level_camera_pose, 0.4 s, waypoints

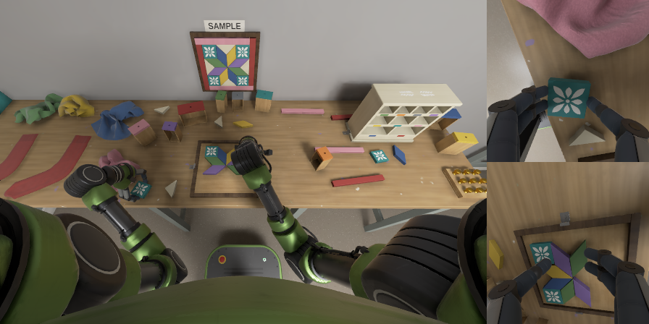R 17 649 385, 0 98 21, -6 21 -98, 49, tips 0 -33 145, 12 32 147, -12 33 147. L -418 704 282, 1 100 0, 34 0 94, 55, tips 0 36 145, 12 -36 147, -12 -36 146. Base. Head 0 60. Camera 747, 0 87 50, 100 0 0
R504662346500598521494521402049t500500500i500500500m500500500 L396676321501600500534500594055t500500500i500500500m500500500 B500500500 E500500

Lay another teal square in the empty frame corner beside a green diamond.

R545651351501599517465516408049 L419671323501600500558499581040t500490498i500508499m500508499 E501500
